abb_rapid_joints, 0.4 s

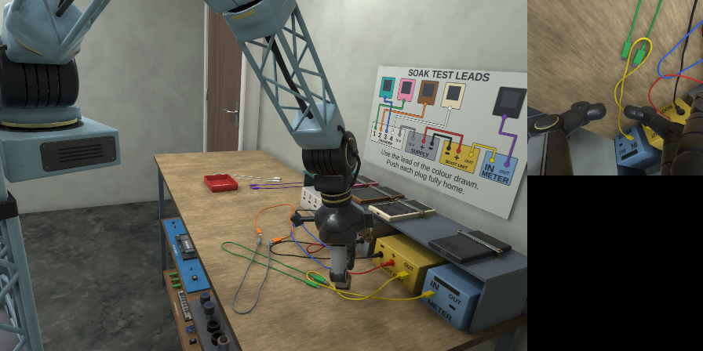R joints 92 59 45 111 -85 30 -10, 449 -563 74, 21 -18 -96, 93 35 13, 27, tips 0 -26 158, 30 125 157, 0 24 160, -30 124 157. Torso joints 621. Base. Camera -140 -821 489, 71 63 -32, 68 -73 7
MoveAbsJ [91.8,58.8,45.1,110.5,-84.6,29.9,-10.0], vmax, fine, tool0;
g_MoveTo 26.7;
Set_thumb [0.0,-26.1,157.8];
Set_index [30.3,124.9,156.8];
Set_middle [0.0,23.8,160.2];
Set_ring [-30.3,124.5,157.2];
Set_torso [621.0];
Set_base [0.0,0.0,0.0];

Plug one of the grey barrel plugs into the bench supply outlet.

MoveAbsJ [85.1,55.8,40.3,111.7,-89.2,34.1,24.8], vmax, fine, tool0;
g_MoveTo 27.1;
Set_thumb [0.0,-26.4,157.9];
Set_index [30.3,125.2,156.3];
Set_middle [0.0,24.6,160.2];
Set_ring [-30.3,124.8,157.1];
Set_base [0.1,0.0,0.0];
